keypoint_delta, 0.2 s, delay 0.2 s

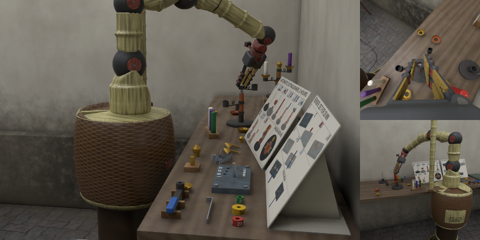R 290 294 2107, -28 80 53, 88 -1 48, 23. Camera 499, 0 22 98, 100 1 0

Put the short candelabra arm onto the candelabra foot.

R500521500521500511481500489
